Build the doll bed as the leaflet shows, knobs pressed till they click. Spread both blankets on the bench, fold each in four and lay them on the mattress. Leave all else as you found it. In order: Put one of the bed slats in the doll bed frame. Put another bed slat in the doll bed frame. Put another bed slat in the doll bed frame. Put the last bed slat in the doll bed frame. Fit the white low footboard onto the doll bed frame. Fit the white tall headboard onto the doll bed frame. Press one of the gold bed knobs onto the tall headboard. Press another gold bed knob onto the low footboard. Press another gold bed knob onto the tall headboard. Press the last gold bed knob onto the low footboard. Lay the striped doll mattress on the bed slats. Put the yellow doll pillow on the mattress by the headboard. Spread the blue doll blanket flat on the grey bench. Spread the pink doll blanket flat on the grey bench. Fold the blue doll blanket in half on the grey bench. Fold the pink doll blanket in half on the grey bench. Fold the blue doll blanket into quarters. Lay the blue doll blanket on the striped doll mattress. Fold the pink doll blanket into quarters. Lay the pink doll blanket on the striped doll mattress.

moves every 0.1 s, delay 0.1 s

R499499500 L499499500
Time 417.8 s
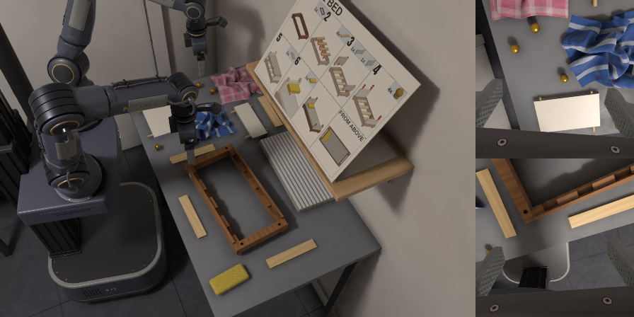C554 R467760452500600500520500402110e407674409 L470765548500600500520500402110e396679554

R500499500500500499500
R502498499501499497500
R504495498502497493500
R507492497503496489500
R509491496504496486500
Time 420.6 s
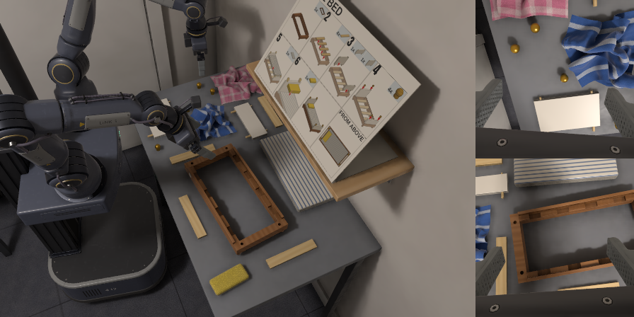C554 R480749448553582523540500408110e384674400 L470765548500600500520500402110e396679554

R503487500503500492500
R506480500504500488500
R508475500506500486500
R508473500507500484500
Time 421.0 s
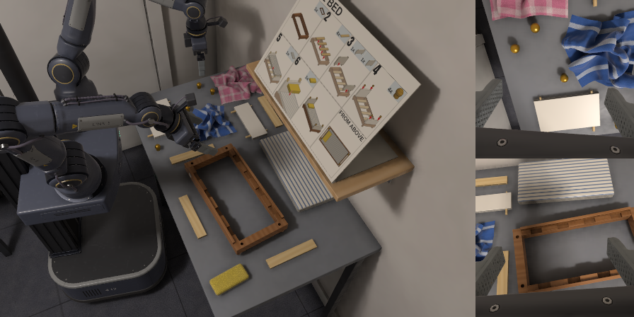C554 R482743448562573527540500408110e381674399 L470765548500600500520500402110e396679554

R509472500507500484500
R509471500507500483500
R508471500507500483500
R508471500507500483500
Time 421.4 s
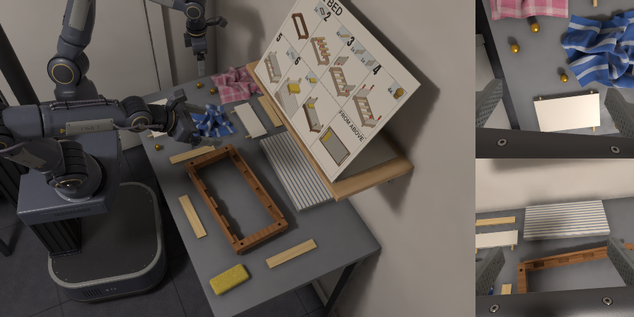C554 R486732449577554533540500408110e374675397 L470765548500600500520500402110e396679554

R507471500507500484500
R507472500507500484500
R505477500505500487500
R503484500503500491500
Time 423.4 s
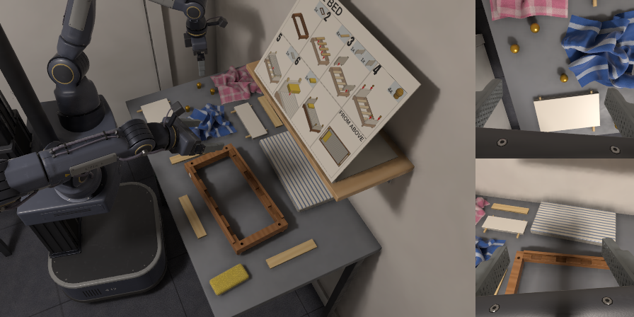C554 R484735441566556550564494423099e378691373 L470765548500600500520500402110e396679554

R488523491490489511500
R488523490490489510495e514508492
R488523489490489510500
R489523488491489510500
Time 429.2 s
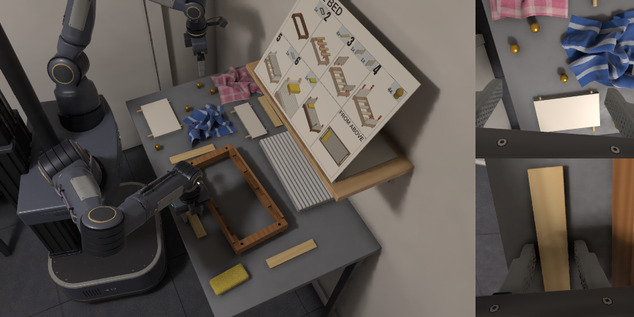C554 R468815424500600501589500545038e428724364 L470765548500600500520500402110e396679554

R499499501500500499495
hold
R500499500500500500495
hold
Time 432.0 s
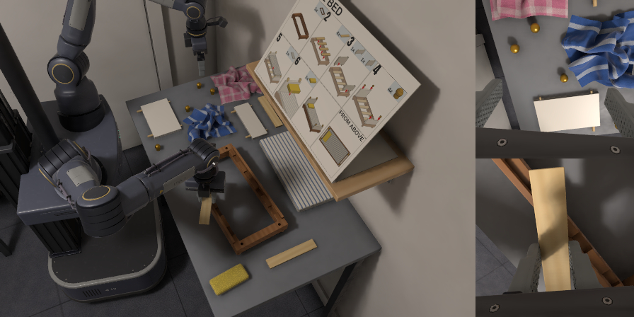C554 R482793426500600501599500486029e430714371 L470765548500600500520500402110e396679554

R514496503500517500500e510505505
R514496503500518500500e511508504
R514497503500518500500e512513503
R515498503500518500500e513512504
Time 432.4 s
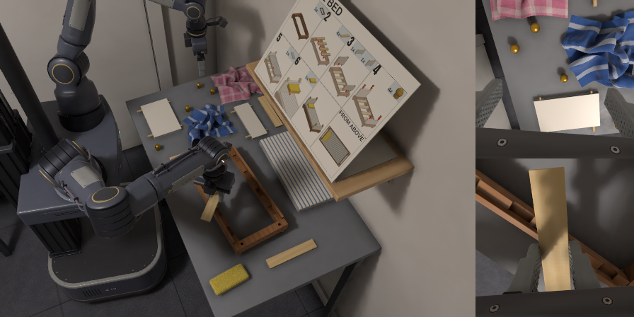C554 R488792427500600501592500461029e434718372 L470765548500600500520500402110e396679554

R516500503500518499500e514515504
R516500504500518499500e515522502
R515501504500517500500e518538499
R516501505500517500500e521554499
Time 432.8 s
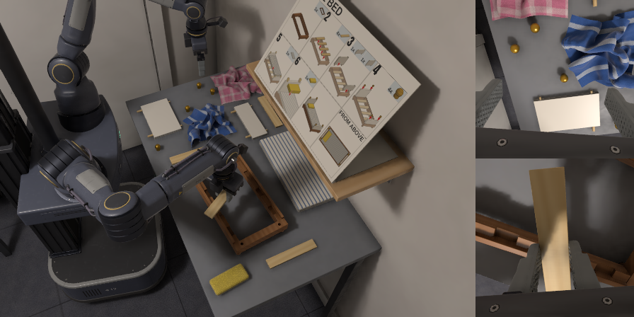C554 R495792429500600501580500439029e440727373 L470765548500600500520500402110e396679554

R516501504500517500500e523570503
R511501502500512500500e519568507
R504500500499506500500e510544506 Le500502500
Re504518503
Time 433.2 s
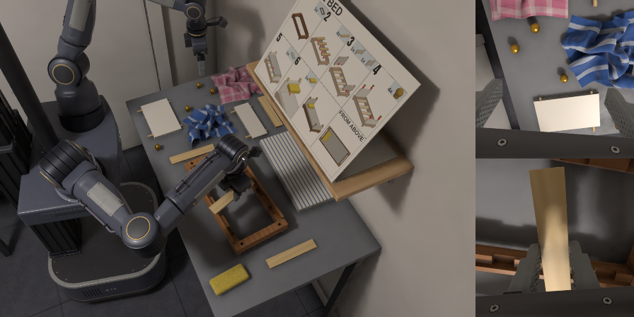C554 R500793430500600501568501427029e447751374 L470765548500600500520500402110e396680554

hold
hold
hold
hold
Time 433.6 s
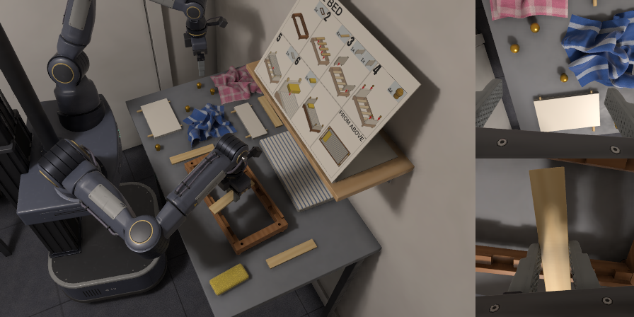C554 R500793430500600500568500427029e447752374 L470765548500600500520500402110e396679554

R494495500e497493497
R488491499e493486493
R478484497e486476487
R470478495e479464484
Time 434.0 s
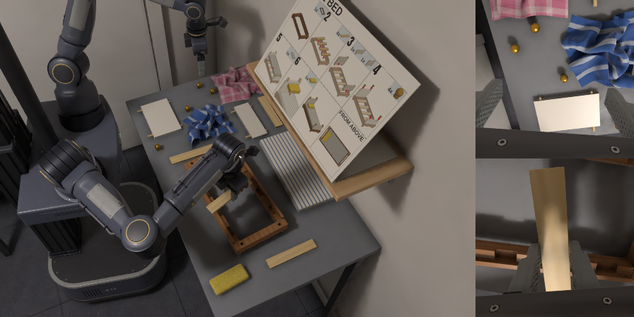C554 R495789429501600500568500427029e444746372 L470765548500600500520500402110e396679554

R465474494e474456484
R462473494e472459486
R462472495e472467487
R462473495e469466490
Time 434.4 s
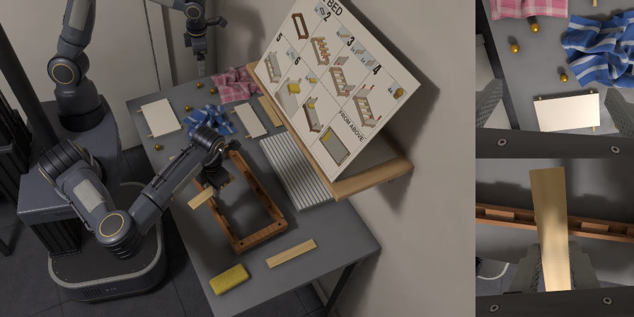C554 R481779426501600500568499427029e433730365 L470765548500600500520500402110e396679554

R464474495e470470492
R466475495
R474481496
R483487497e485487498
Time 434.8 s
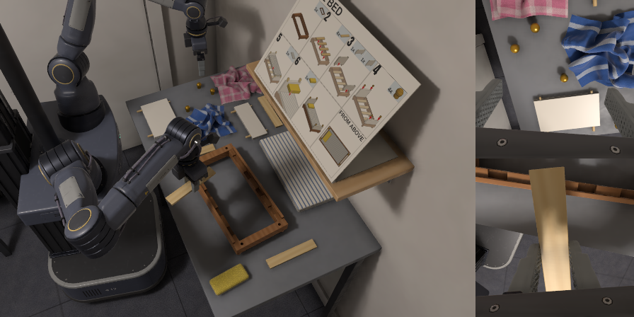C554 R468770424501600500568499427029e421720362 L470765548500600500520500402110e396680554

R491493499e491489500
hold
hold
hold
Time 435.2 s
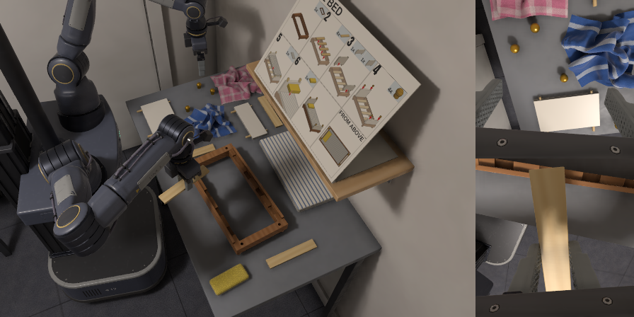C554 R466768424500600500568500427029e419717362 L470765548500600500520500402110e396679554

R499499500500501500500
R499498499
R499495497500502500500
R499491493500502500500
R499487490500504500500e488489500
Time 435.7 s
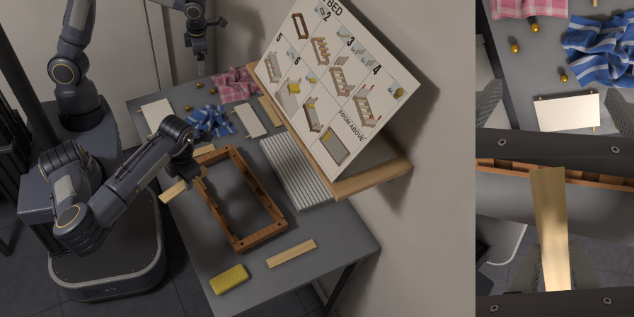C554 R466767423500600500566500425029e417717362 L470765548500600500520500402110e396679554

R499482487500505500500e483483502
R498478485500506500500e480480503
R497475483500507500500e478478505
R496473482500508500500e475475507
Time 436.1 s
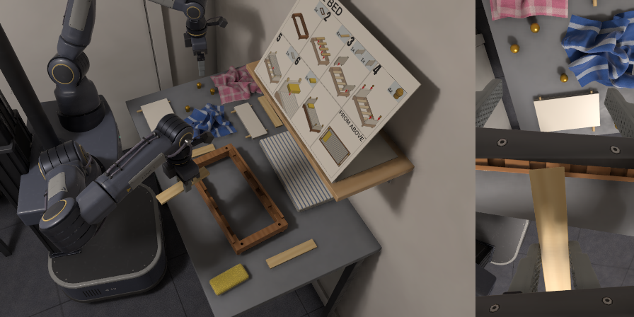C554 R466761418500600501562500421029e412711362 L470765548500600500520500402110e396679554

R495472484500507500500e474472511
R494471486499506500500e473468516
R494472489499506500500e473466522
R494473492500505500500e474466527
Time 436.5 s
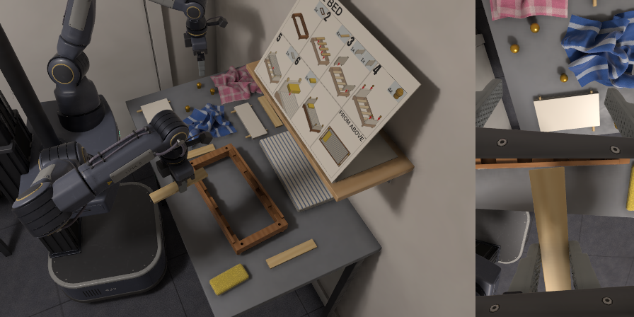C554 R464748411500600500553500415029e398696369 L470765548500600500520500402110e396679554

R495475495500505500500e476466532
R496477498500504500500e479466537
R497480500500503500500e482468539
R498484502500502500500e487474537
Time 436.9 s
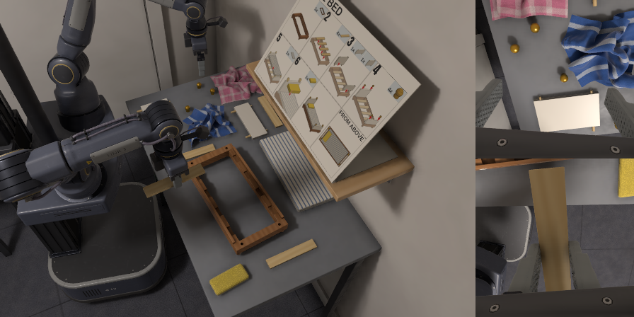C554 R463739409500600500547500412029e390686379 L470765548500600500520500402110e396679554

R499487503e492480533
R500490505e496485528
R502490506500501500500e499488524
R503492507e501491521
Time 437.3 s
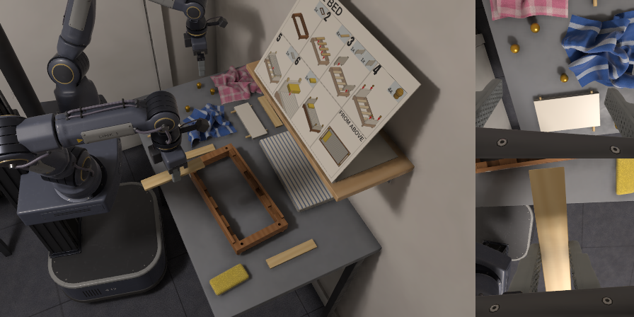C554 R463734410500600500546500411029e386677392 L470765548500600500520500402110e396679554

R504494509e504493518
R506498511500499500500e506494516
R508501512e509494515
R510504513500499499500e511495514
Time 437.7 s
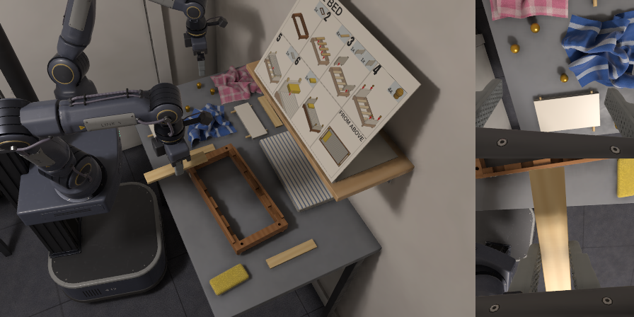C554 R465732414500600500546500411029e389673401 L470765548500600500520500402110e396679554

R512508513500499499500e513497512
R513513514500498500500e516499510
R514517513500498500500e518500508
R514520512e518501506
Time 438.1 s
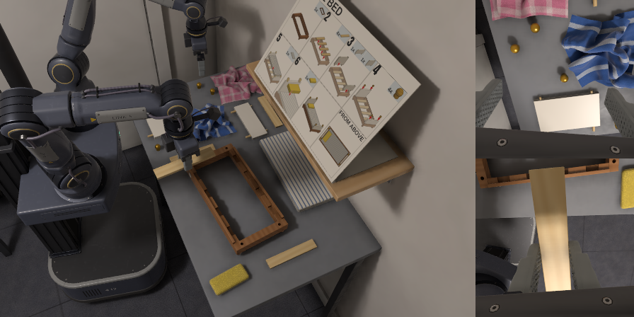C554 R471736420500600500548500412029e395673406 L470765548500600500520500402110e396679554

R514523511500498499500e519502505
R513524509e519503503
R512525508500499500500e519503501
R511526507e520504500
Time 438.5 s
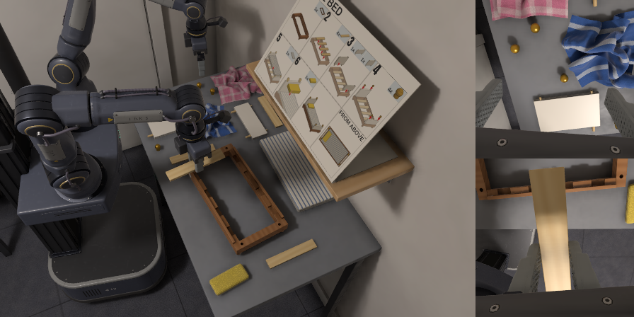C554 R477746424500600500550500413029e402674407 L470765548500600500520500402110e396679554

R510526506e518505499
R509525505e517506498 L499500500
R507522505e515506498
R505519504e513505498
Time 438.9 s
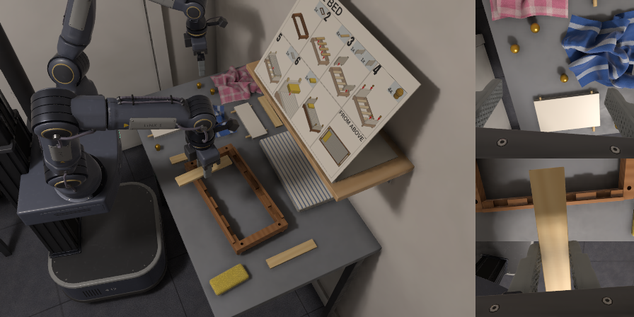C554 R481755426500600500550500413029e408675407 L470765548500600500520500402110e396679554

R504515502e510504498
R503511501
R501506501
hold
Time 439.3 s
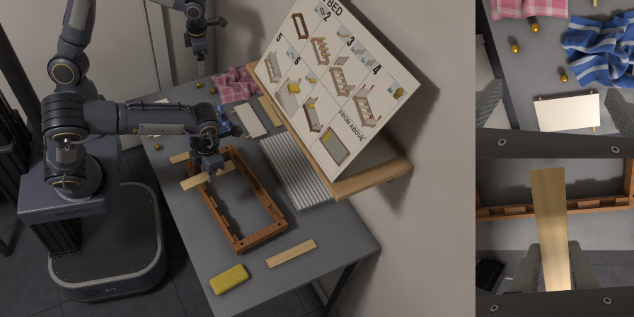C554 R483762427500600500550500413029e412677406 L470765548500600500520500402110e396679554

hold
hold
R503504501
R508510501
R516519502
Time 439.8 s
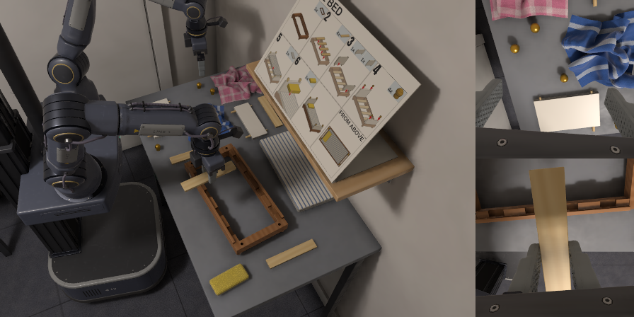C554 R484764428500600500550500413029e415678407 L470765548500600500520500402110e396679554

R522526503
R526532504
R528533505
R528533504
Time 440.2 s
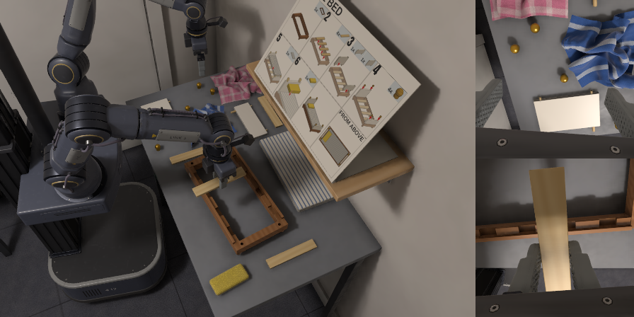C554 R493776429499600500550500413029e428684410 L470765548500600500520500402110e396679554

R526532504
R521532503
R516531503
R509528501
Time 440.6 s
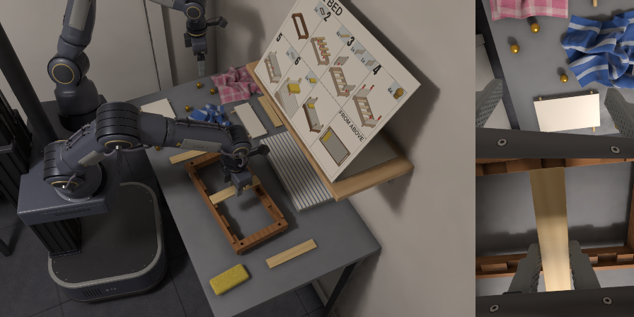C554 R503788431499600500550500413029e437690412 L470765548500600500520500402110e396679554

R504524501
R500517500
R499511500
R499505500
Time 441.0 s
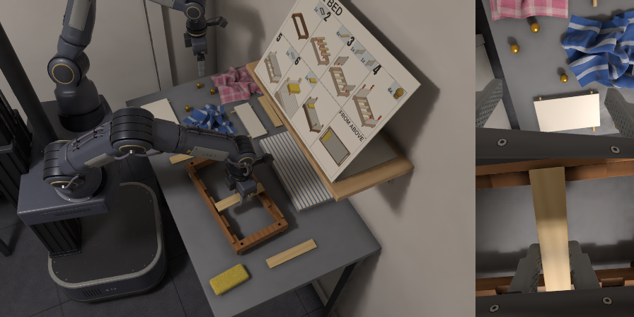C554 R505798431500600500550500413029e443695413 L470765548500600500520500402110e396679554

hold
hold
hold
R499500500
R499502500
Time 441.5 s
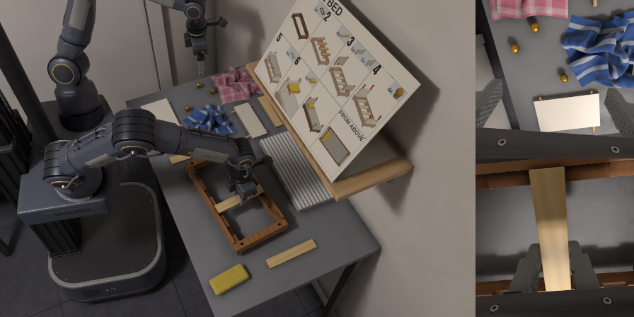C554 R505799431500600500550500413029e443696413 L470765548500600500520500402110e396679554

R499505500
R499507500
R499509501
R499509501
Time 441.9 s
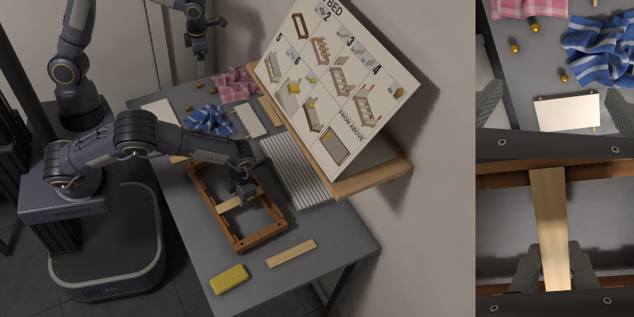C554 R505802431500600500550500413029e444697413 L470765548500600500520500402110e396679554

R500506500
R499503500
R499501500
hold
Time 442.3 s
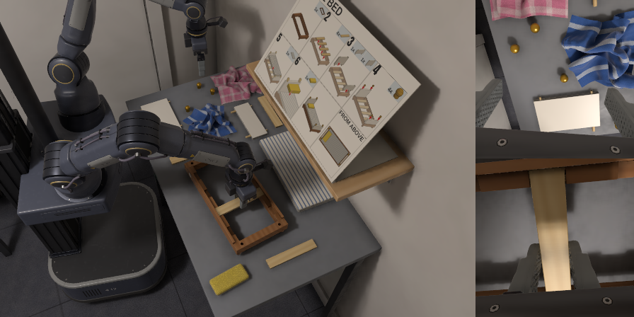C554 R506805431500600500549500413029e445698413 L470765548500600500520500402110e396679554

R499500500
hold
R499500500500500500517
hold
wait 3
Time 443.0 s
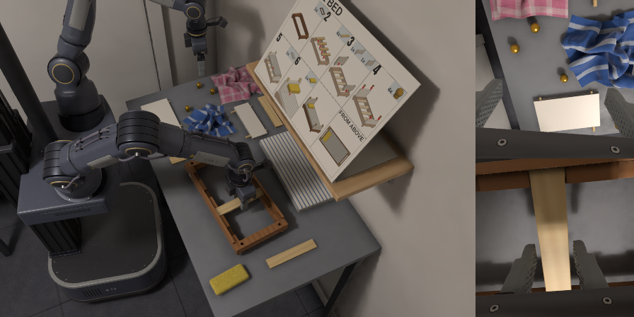C554 R506805431500600500550500413046e446698413 L470765548500600500520500402110e396679554

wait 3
R499493500
R500486500
R501475498
R504469495501501499500
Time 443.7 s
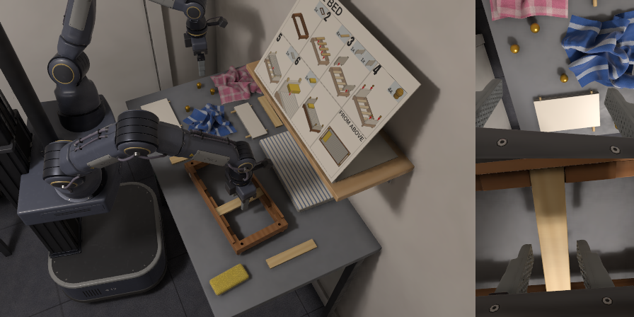C554 R506802431500600500550500413046e445697413 L470765548500600500520500402110e396679554

R510472488501501498500
R516479480502501497500
R522489472502501496500
R526494467503502495500
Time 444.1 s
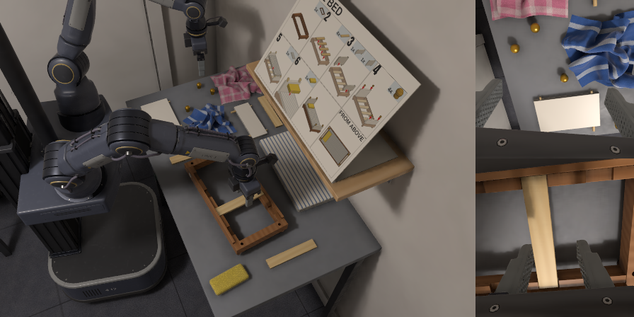C554 R511791425503600502548500412046e442695409 L470765548500600500520500402110e396679554

R529498464503502494500
R529498464503502494500
R530498464503502493500
R529499465502502494500
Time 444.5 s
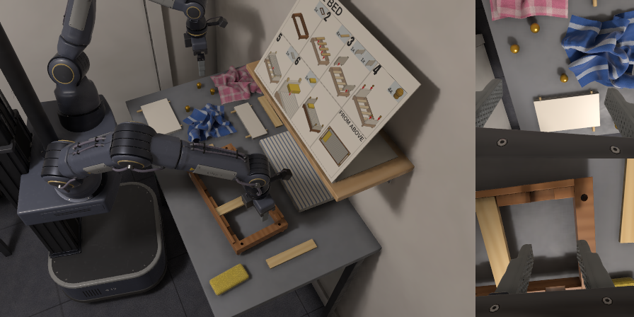C554 R523790411511599506546501411046e445702403 L470765548500600500520500402110e396679554

R528500466502502494500
R527503467502501495500
R523509469502501496500
R519515473501501497503
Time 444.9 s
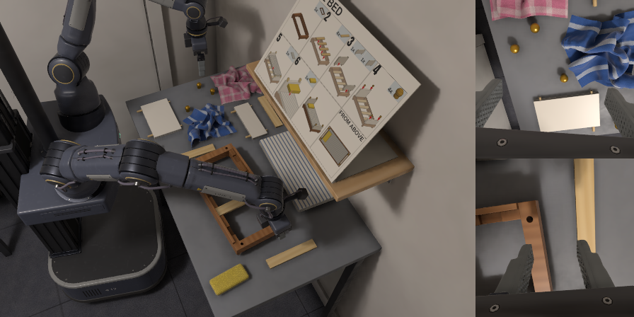C554 R535791397518598509544500410046e450712398 L470765548500600500520500402110e396679554

R514515480
R508511489
R503506495
hold
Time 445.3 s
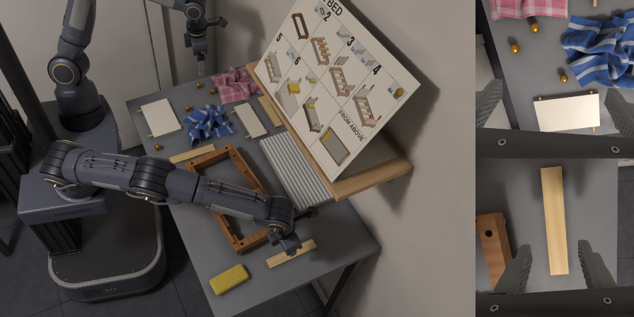C554 R540797389520598510544500410049e454720397 L470765548500600500520500402110e396679554

hold
hold
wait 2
R501504502
R504511504
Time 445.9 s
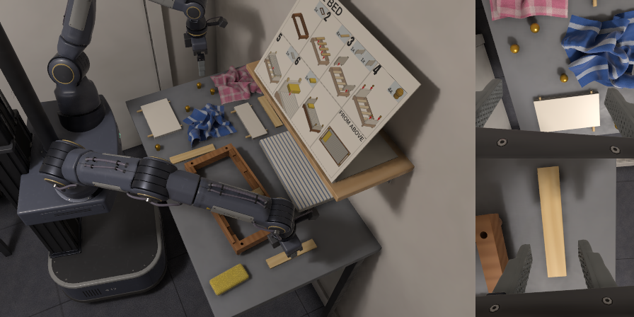C554 R541797389520597510544500410049e454721397 L470765548500600500520500402110e396679554

R507522506
R509527506
R507530506
R505527504
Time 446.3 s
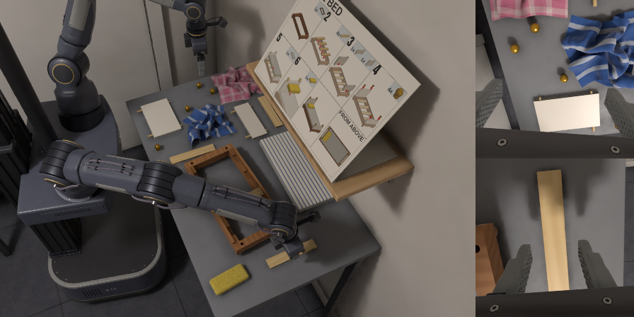C554 R544807391520598510544500410049e458729399 L470765548500600500520500402110e396679554

R502519502
R500512500
R499505500
hold
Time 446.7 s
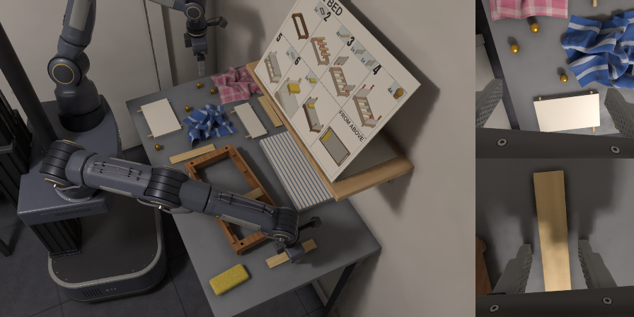C554 R545815392520597510544500410049e459733399 L470765548500600500520500402110e396679554

hold
R498498500500500500495
hold
R499498500500500499495
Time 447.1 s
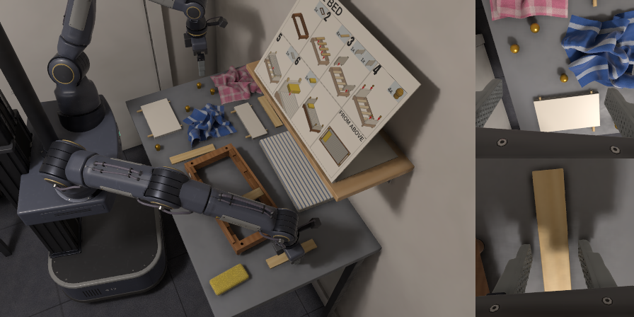C554 R545815392520597510544500410049e459733399 L470765548500600500520500402110e396679554

R499499501
hold
R499499501500500500495
hold
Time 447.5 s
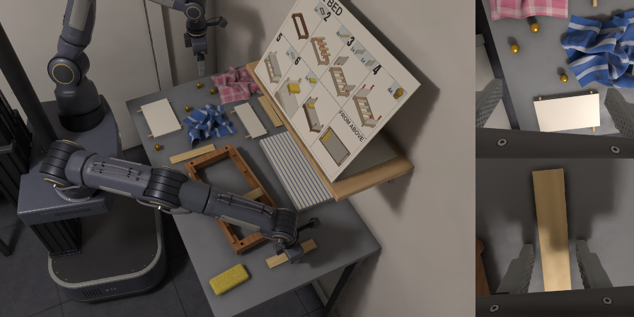C554 R545815392521597510544500410044e459733399 L470765548500600500520500402110e396679554

R499499501500500500495
hold
hold
R498499500500500500495
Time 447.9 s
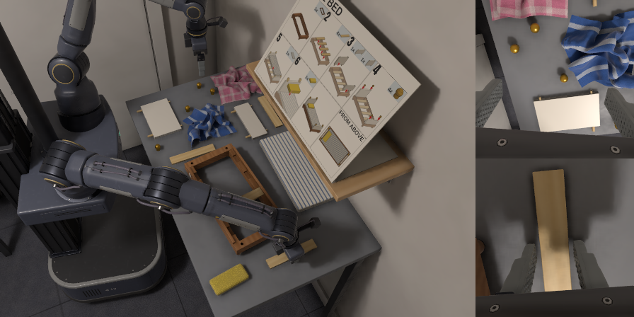C554 R545815392521597510544500410039e459733399 L470765548500600500520500402110e396679554

hold
R499499500500500500495
hold
R499499501500500500495
